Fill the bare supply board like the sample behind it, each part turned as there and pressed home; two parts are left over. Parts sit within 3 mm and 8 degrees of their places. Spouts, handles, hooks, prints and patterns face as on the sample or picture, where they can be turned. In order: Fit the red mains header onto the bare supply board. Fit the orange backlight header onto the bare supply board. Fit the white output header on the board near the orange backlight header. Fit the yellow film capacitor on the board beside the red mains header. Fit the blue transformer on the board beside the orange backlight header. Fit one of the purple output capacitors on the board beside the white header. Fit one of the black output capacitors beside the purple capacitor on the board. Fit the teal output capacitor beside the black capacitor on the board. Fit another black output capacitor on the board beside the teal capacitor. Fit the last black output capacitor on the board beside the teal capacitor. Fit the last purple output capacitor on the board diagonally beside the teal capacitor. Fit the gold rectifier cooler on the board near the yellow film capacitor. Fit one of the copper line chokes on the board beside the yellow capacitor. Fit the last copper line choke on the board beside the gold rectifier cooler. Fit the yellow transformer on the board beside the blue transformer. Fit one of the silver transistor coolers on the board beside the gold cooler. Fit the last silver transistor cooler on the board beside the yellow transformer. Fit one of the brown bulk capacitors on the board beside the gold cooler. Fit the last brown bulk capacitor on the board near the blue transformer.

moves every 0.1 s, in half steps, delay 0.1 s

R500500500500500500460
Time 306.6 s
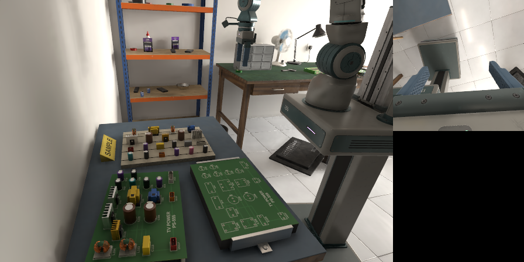C527 R549545505500600500494500600110e601435456

R485504486500500500460
R464510466500498500460
R439518445500496500460
R426522433500496500470
R420524427500496500500
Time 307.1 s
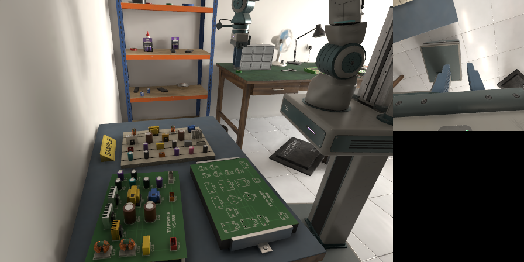C527 R538549495500600500492500600022e595437453

R419524423500496500500
R419524423499496501500
R417524424499496501500
R419522426499496501500
R417522424500496500500
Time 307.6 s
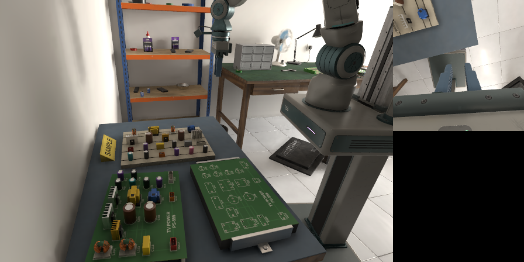C527 R517555475500600500489500599022e581443446

R419524423501496501500
R417524424500496503500e445536459
R419524426499496501500
R419524426500494500500
R419526426
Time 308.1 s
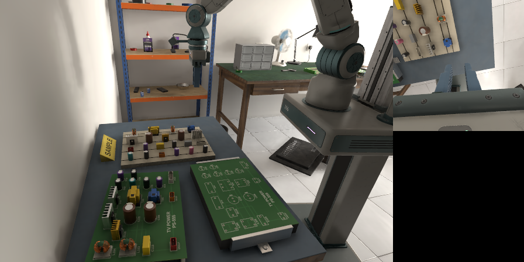C527 R496561455500600500485500599022e566452436

R420526424499496501500
R420526424499496501500
R420526427499496501500
R419526426500496500500
R419526426500496500500
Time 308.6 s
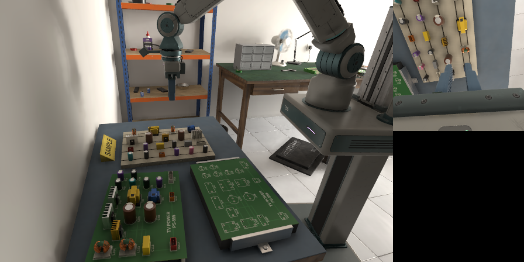C527 R476568435501600500481500598022e552467428

R419530426500496503500
R420532427500496503500
R422538429499496501500
R422544431499496501500
R433560442499496501500
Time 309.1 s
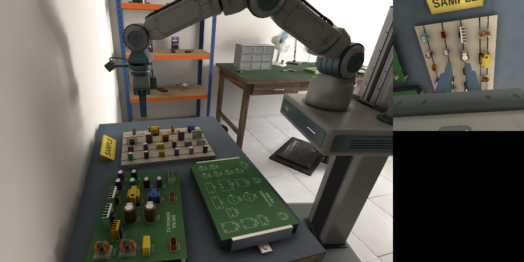C527 R455577416500600500478500597022e539491423

R451578453499496501500
R471586473499496501500
R487578490
R496550499501498501500
R500522500
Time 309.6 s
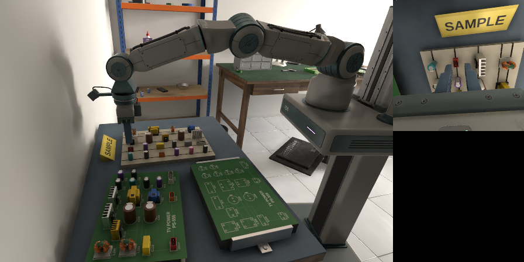C527 R449596409500600500475500597022e532513423

R500504500
hold
hold
hold
R503502494497500500500
R504506490
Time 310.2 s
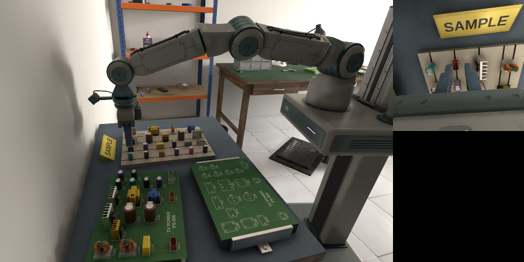C527 R449597409500600500475500597022e532513423

R504516490
R501524496
R500526500
R500522503
hold
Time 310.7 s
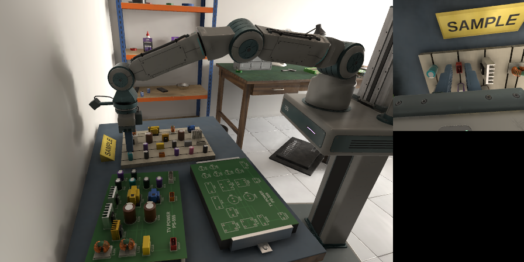C527 R449601407500600499475501597022e532516422

hold
hold
R500500500500500500478
hold
hold
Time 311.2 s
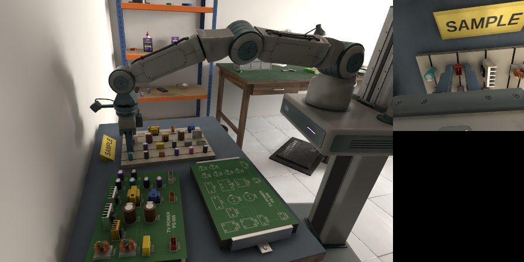C527 R449602408500600499475501597010e532516422

hold
R500484500500502500500
R501456499500508500500
R517432488500518500500e519438477
R547428470500530500500
R572438453501538499500
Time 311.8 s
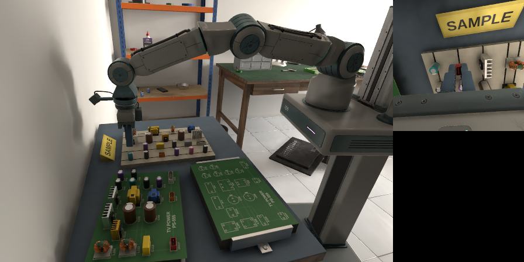C527 R451593406500600499484501599010e536504418

R588456442501540499500
R593474439501540499500
R596486437500540500500
R596494437499540499500
R596498437499540499500e569456444
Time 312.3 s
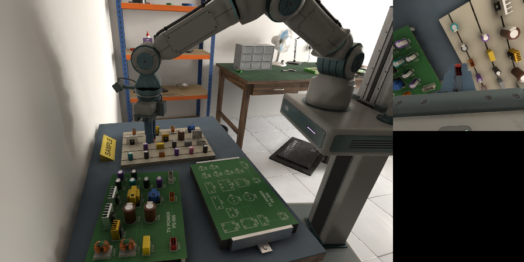C527 R475584391499600499520501598010e553483403

R597500438501540499500
R597500435501540499500
R597500435500540500500
R596500437500540500500
R597498435499540499500
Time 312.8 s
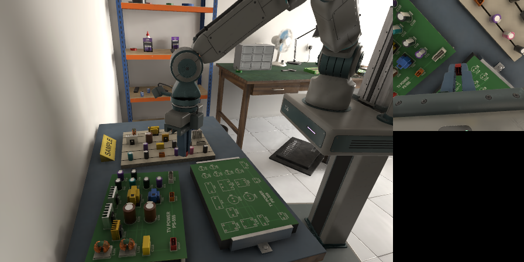C527 R500584375499600499554501584010e572474390

R596498437499540499500
R597500438501540499500
R596500437501540499500
R597500435501540499500
R597502438500540500500e581498467
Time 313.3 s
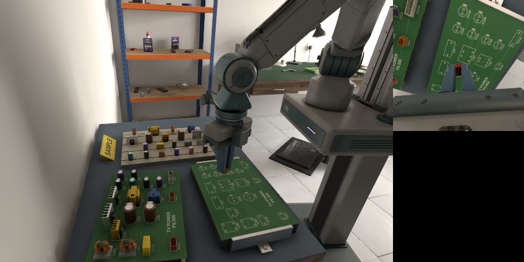C527 R525584359500600500580500560010e592470382

R597508438500540500500e580504468
R595518438500540500500e574512468
R579532448499534499500e557520472
R557542460499524499500e536526474
R533538476500512500500
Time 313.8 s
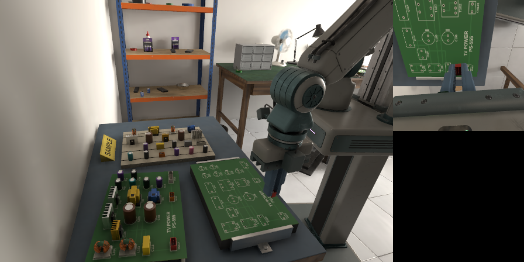C527 R549589344500600500595500530010e608474374

R515520490500504500500
hold
hold
hold
hold
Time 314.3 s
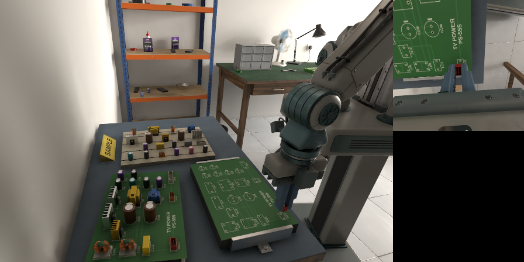C527 R552593342500600500596500527010e609475373

hold
R501502501
R504504498
R507506498
R506506500
R504508501
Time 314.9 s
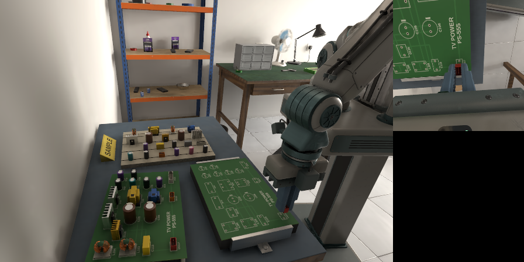C527 R553594342500600500596500527010e610475372

R503510500
R500512500
R500512500
R500510500
R500510500
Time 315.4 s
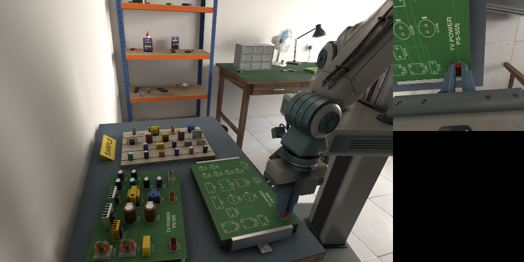C527 R553597342500600500596500527010e609477371

R499512501
R499512501
R500512500
R500514500
R500518500
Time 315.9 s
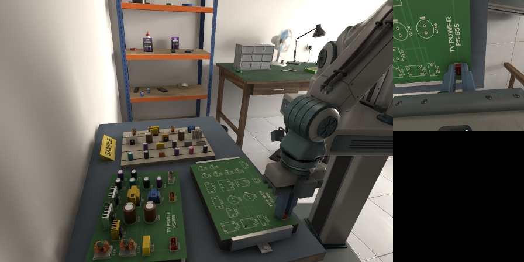C527 R553598342500600500596500527010e608478371

R499502499
hold
hold
hold
hold
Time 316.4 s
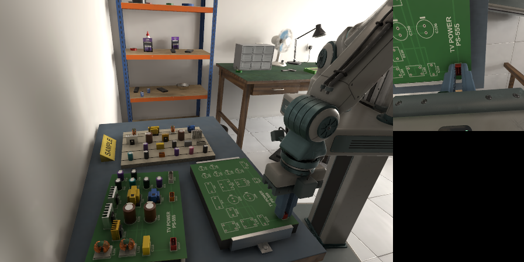C527 R553598342500600500596500527010e608478371

hold
R500500500
hold
R500498500
hold
hold
R500498500500500500510
R500498500500500500506
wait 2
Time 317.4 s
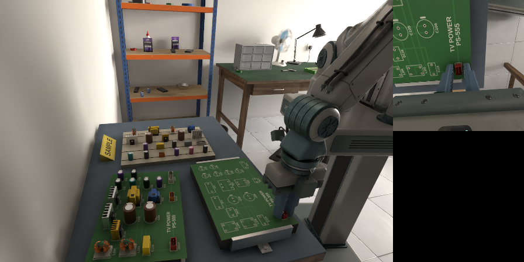C527 R553598342500600500596500527016e608478371

R500488500
R500468500
R493454507500492500500
R476454519500478500500
R456466535500466500506
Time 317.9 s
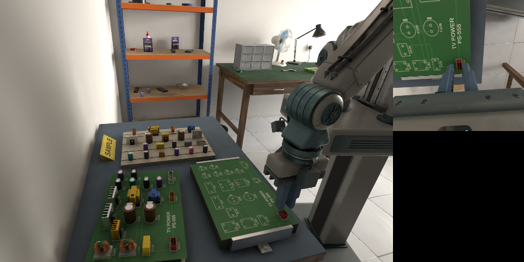C527 R551590343500600500594500534016e608473374

R436478550500462500500
R425488559500460500500
R420494562500460500500
R420498562500460500500
R421500563500460500500
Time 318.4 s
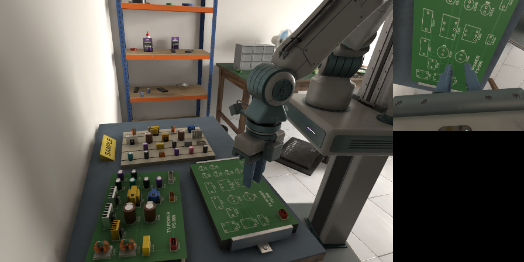C527 R532587358500600500576500565022e592469382

R421500563500460500500
R420500562500460500500e439506530
R420500562500460500500e440508531
R421500560499460501500e440510534
R421500563499460501500e439510538
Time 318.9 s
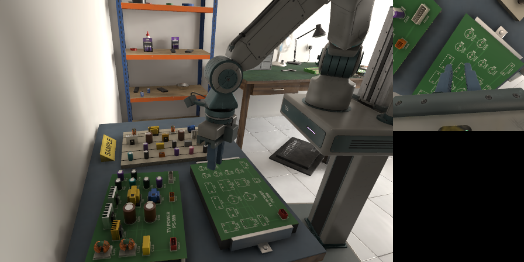C527 R511587373500600499548501587022e576471391

R421500563501460501500
R421498563501460501500
R421498563500460500500
R421500563500460500500
R420504562500460500500
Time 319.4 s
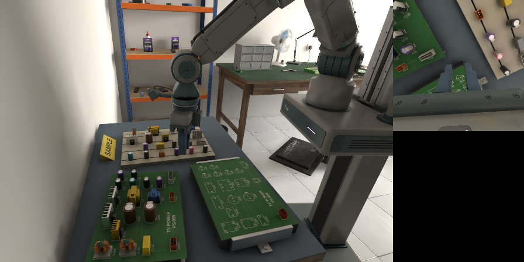C527 R490587389500600500514500599022e560475402

R422514559500460500500
R427528557500460500500
R443542545500462500500
R468552525499466501500
R490544507499476501500
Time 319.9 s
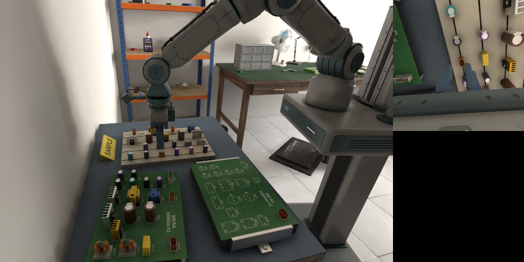C527 R474595401501600499480501598022e546486412

R499522501
hold
hold
hold
R507502501
R513506504
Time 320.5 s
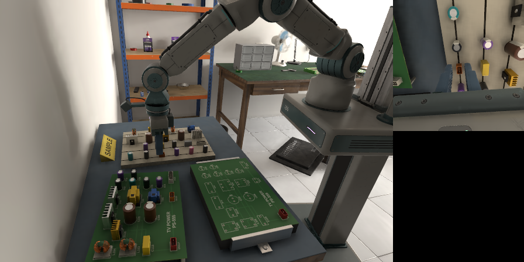C527 R474598401500600499475501597022e545488412

R510512504
R504516501
R501518501
R500514500
hold
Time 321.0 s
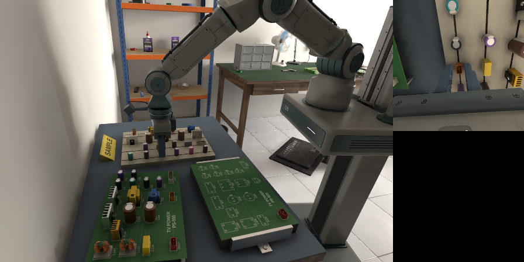C527 R476602402500600499475501597022e544489412

R500502500500500500478
hold
hold
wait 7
R500496500
R500474500500506500500
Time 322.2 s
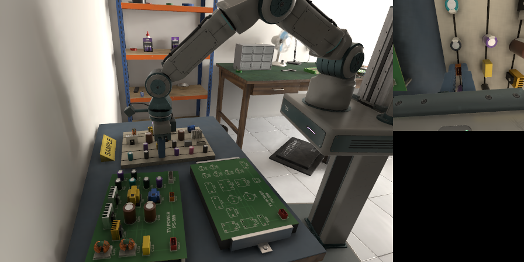C527 R476602402500600499475501597010e544489412

R504450498500514500500
R528434488500532500500
R559436476500548500500
R581450464500556500500e571438454
R591466459501558499500
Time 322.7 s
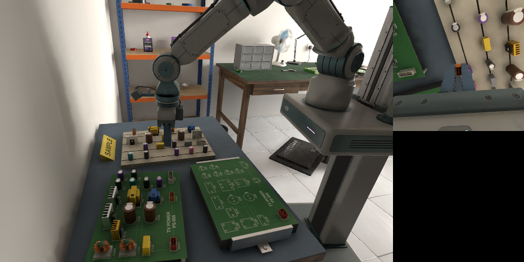C527 R486588398499600499506501600010e556476407

R594482456501558499500
R595492458501558499500
R596498459500556500500
R596500456500556500500
R598500455499558499500
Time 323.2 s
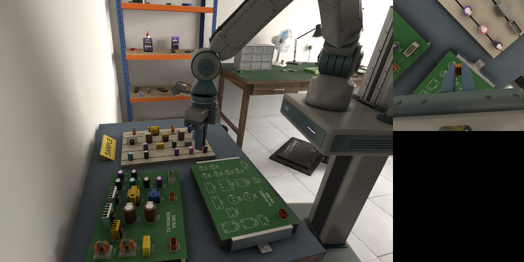C527 R511586387499600500555501584010e574466396

R596500456499558499500
R596502459500558500500
R598506458501558499500
R595516458501558499500e574502463
R587528461500554500500e564510461
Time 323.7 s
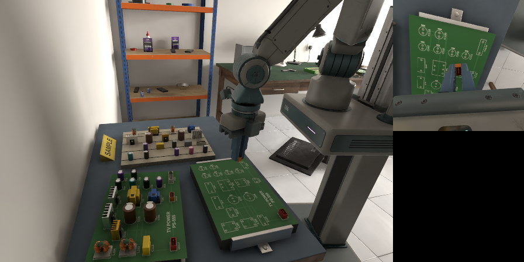C527 R536587376499600500590500544010e594462388

R562542473500538500500e533518468
R532546486499520499500e504522476
R510532495499508499500e493518487
R503512497
R501500499
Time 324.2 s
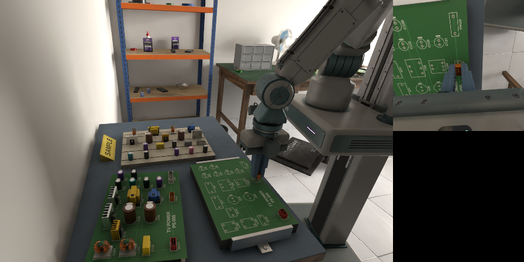C527 R545595372500600500596500526010e597466382

hold
hold
R499502501
R499506501
R499508501
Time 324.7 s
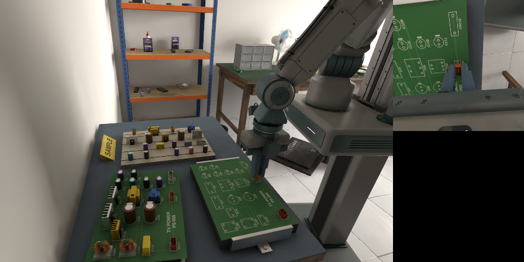C527 R545596373500600500596500527010e597467382

R500510500
R500510500
R500512500
R500512500
R500512500
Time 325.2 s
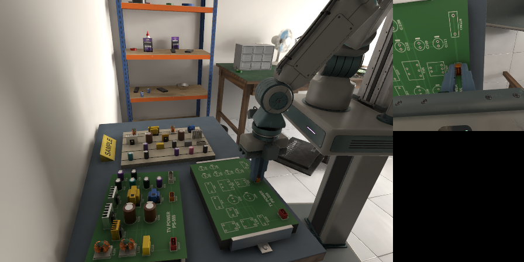C527 R545598373499600500596501527010e596468382

R501516499
R501520499
R499502499
R500502500
hold
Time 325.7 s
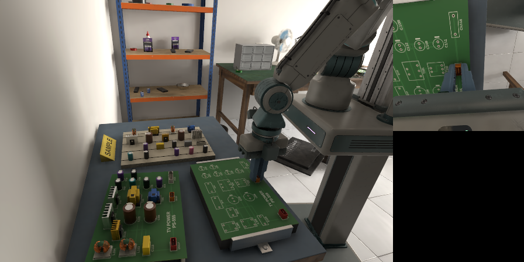C527 R545598373500600500596500527010e596468382

hold
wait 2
R501500499
R501498499
hold
hold
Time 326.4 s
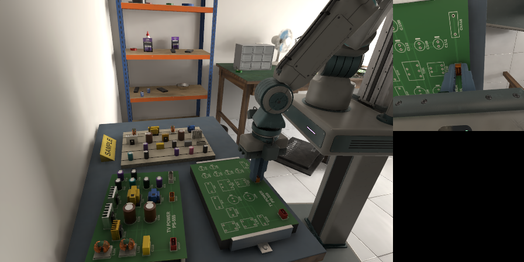C527 R545598373499600500596501527010e596468382

R501498499500500500510
R500498500500500500506
hold
hold
hold
